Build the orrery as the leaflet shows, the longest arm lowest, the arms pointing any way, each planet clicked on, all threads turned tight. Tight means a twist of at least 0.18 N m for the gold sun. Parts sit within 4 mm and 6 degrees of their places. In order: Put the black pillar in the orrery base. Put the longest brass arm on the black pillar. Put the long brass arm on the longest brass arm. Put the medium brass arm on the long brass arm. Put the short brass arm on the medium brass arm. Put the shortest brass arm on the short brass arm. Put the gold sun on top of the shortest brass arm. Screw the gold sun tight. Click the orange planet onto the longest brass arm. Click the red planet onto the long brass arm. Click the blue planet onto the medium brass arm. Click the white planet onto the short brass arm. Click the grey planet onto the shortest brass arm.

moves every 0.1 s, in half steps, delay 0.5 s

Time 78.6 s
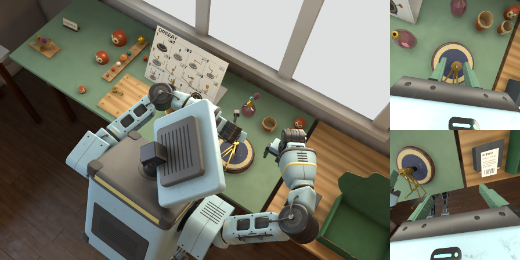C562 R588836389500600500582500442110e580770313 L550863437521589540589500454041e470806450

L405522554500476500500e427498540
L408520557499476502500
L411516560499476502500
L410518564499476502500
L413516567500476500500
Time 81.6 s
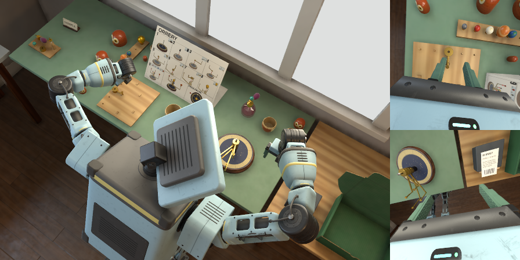C562 R588835389500600500582500442110e579770313 L408884523466589529564499577041e365818464

hold
hold
L501508498
L501516498
L500524500
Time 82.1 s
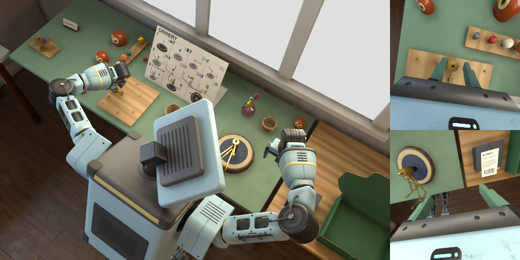C562 R588836389500600500582500442110e580770313 L399898526463589526558500582041e365822464

L500528500
L500526500
L500520500
L500510500
L500504500
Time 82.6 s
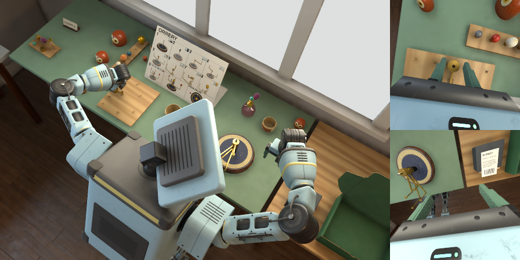C562 R588836389500600500582500442110e580770313 L399900526463589526558500581041e366823464

hold
L500500500501500498460
hold
hold
hold
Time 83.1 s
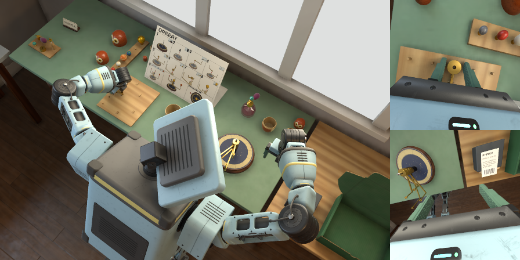C562 R588836389500600500582500442110e580770313 L399905526463589526558500582041e367824465

L500496500
L500488500
L500476500
L500464500e494484498
L500458500
L501462498
L500474500
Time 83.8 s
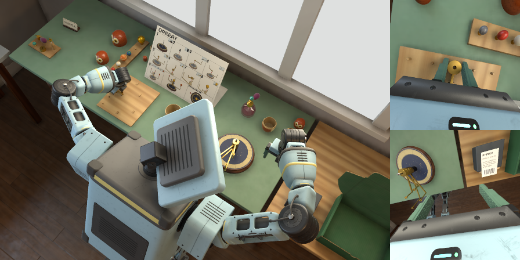C562 R588836389500600500582500442110e580770313 L399905526463589527558499581031e367824464

L500490500
hold
hold
L500486500
L503468499499500502500
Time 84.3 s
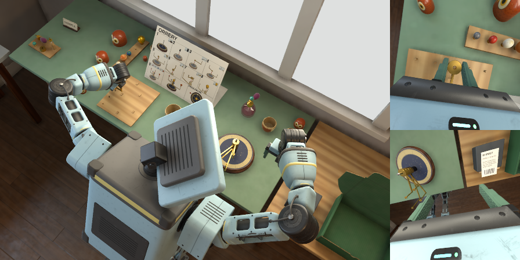C562 R588836389500600500582500442110e580770313 L399897526464589527558499582031e364821463

L506442496499502502500
L511422493500504500500
L519414490500508500500
L527416482500512500500
L538428477500516500500
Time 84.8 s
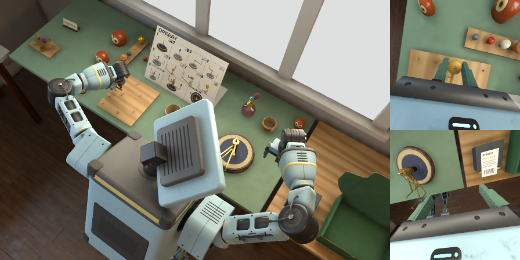C562 R588836389500600500582500442110e580770313 L399895526463589527558499582031e364821463

L546440472500518500500
L559452465499522502500e512480508
L568460458499528502500e518476510
L575474454500532500500
L581484450500532500500
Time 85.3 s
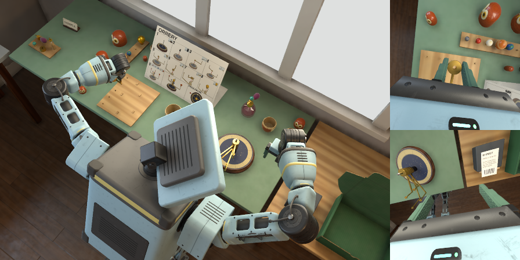C562 R588836389500600500582500442110e580770313 L403875523465589529563500578031e362817461

L589492446498534499500
L594494442498538499500
L597496441500540500500
L597494441500540500500e549480524
L595494440500538500500e558476522
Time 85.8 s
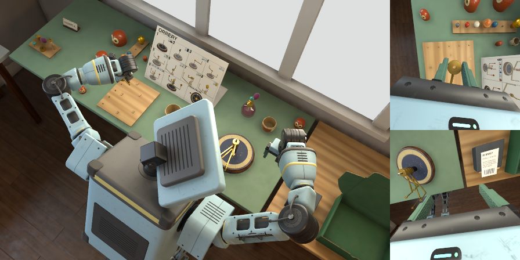C562 R588836389500600500582500442110e580770313 L420863513472589536579500561031e364813463

L595494440500538500500e562480522
L597496441498538499500e567484521
L597496441498540499500e570486518
L596494438500540500500e578484514
L596494438501538498500e579484511
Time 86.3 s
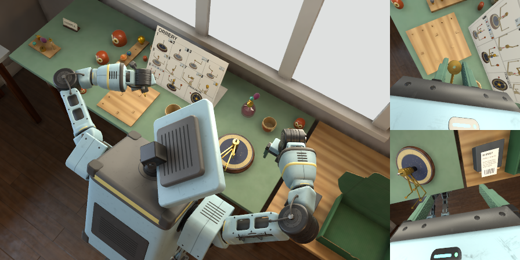C562 R588836389500600500582500442110e580770313 L445861498486589543595500531031e376809469

L596494438501538498500e580486507
L596494438500540500500e582488503
L596494438500540500500e581486499
L596494438498538499500
L596494438498538499500
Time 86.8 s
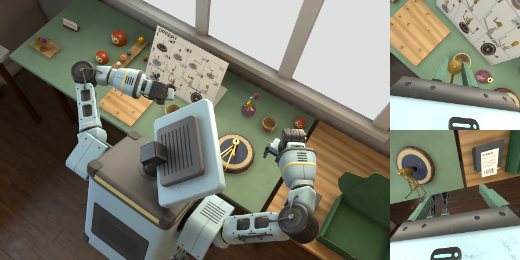C562 R588836389500600500582500442110e580770313 L471860482502589545600501495031e395804474

L596494438500540500500
L596494436501540498500e581496482
L596494436501538498500e580496477
L596494436501538498500e576502476
L595496436500540500500e576504471
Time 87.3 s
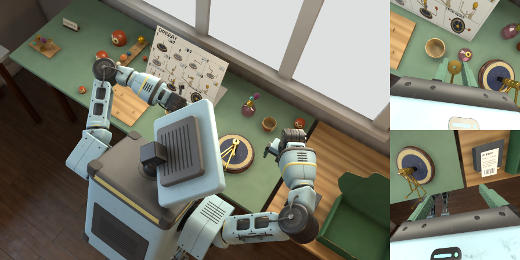C562 R588836389500600500582500442110e579770313 L497858465518589542591500460031e417801474

L595500436500540500500e573506468
L592504437501538498500e569512467
L581514446499534497500e559518470
L566522455498528499500
L543524473500518500500
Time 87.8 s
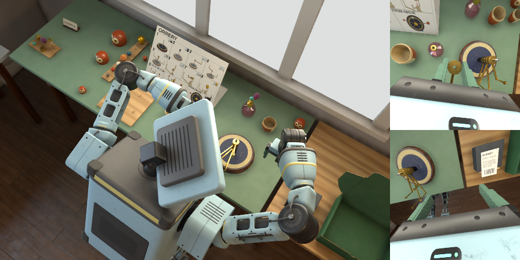C562 R588836389500600500582500442110e580770313 L523857449532589533571500430031e440801469

L519524488
L505516498501502498500
hold
hold
hold
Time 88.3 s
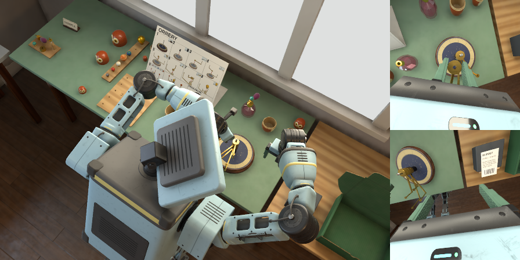C562 R588836389500600500582500442110e580770313 L546860433540589520544500410031e457804461

L509502503499500502500
L520504509
L528508512
L530512512498500499500
L518516508
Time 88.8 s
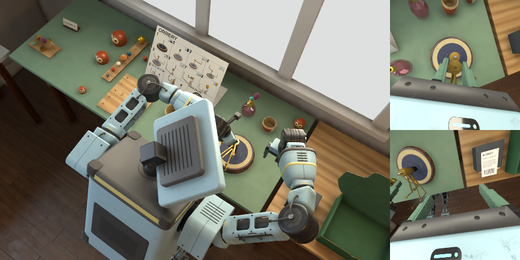C562 R588836389500600500582500442110e580770313 L549863431542589519541500409031e460807460

L505516504
L500514500
L500514500
L500522500
L502528501
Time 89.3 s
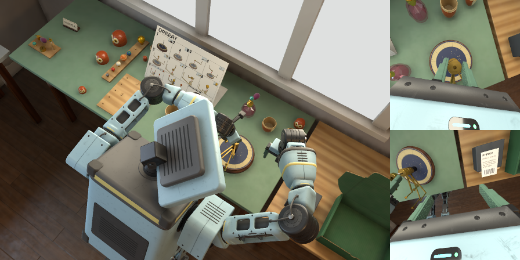C562 R588836389500600500582500442110e580770313 L554865434541589518541500409031e463809458

L502526501
L502520501
hold
hold
L501504503499500502510
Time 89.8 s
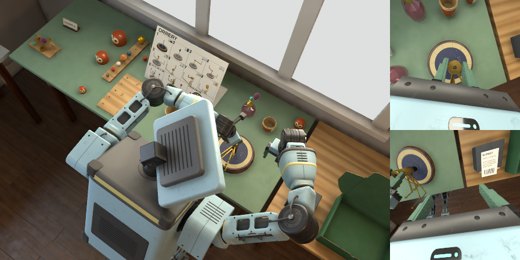C562 R588836389500600500582500442110e580770313 L555870434541589518541499409031e463812458

hold
L502504501500500500500
hold
L498496499
L500486500
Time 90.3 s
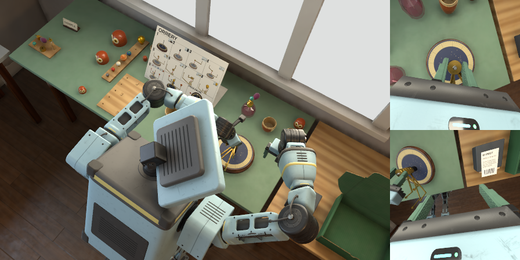C562 R588836389500600500582500442110e580770313 L555873434541589518541500409031e464814458

L500474500
L495454502
L487436508502498501500
L472434520501494503500
L456446529499490502500e461458520
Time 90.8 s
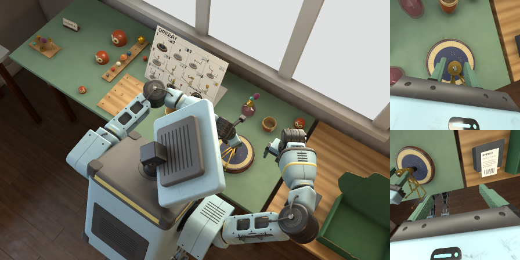C562 R588836389500600500582500442110e580770313 L555874434541590518541500409042e464814458

L439460542497488501500e444468531
L426472548499486502500
L417484556499484502500
L412492558499482504517
L409496561499482504500
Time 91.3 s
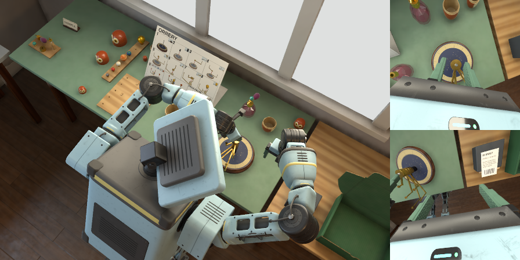C562 R588836389500600500582500442110e580770313 L552861436540590519543500410042e461807459

L409498561499482504500
L407500561497482503500e409494523
L407502559497480503500
L409500559499480502500
L409502561499482504500
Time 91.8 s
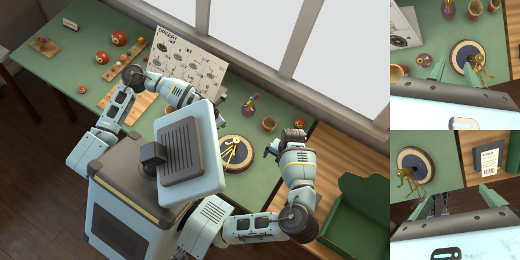C562 R588836389500600500582500442110e580770313 L534854448537590523553500415044e442802468

L409500561499482504500
L409500559497482501500
L409500559497482501500e412508492
L407502561499482504500e409506487
L407500559499482504500e417512484
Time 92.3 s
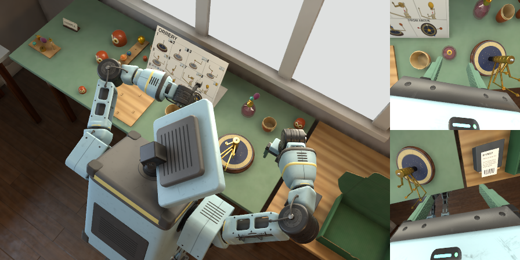C562 R588836389500600500582500442110e580770313 L507854465530591528569500427059e418802475

L409500559497482501500e418516480
L409500559497482501500e423514477
L409500561499482502500
L409500559499482502500
L409500559497480501500
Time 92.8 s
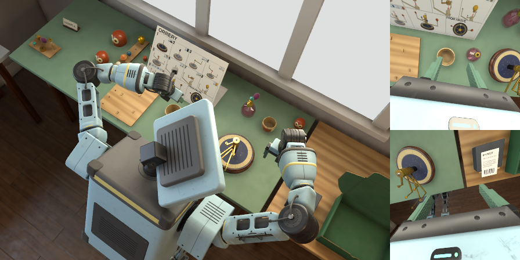C562 R588836389500600500582500442110e580770313 L482854482523592530580500440059e393805474

L409500561497480501500
L409500559497482501500
L407500559497482501500
L407502559497482501500
L409506559499482502500
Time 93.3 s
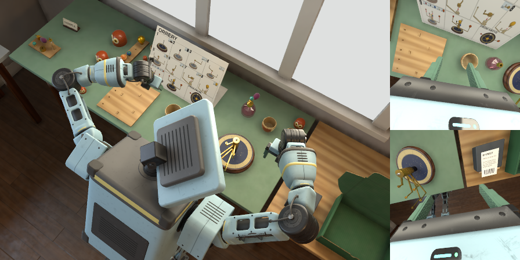C562 R588836389500600500582500442110e580770313 L460854496517593532588500452059e372810467

L412510558499482502500
L423518551497484501500e479506486
L437526541497488501500e486502491
L459528526499492502500
L481526512
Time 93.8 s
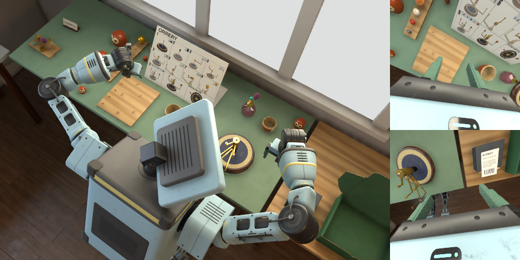C562 R588836389500600500582500442110e580770313 L432854513511594531595499470059e359815459

L494516504
hold
hold
hold
B501502497
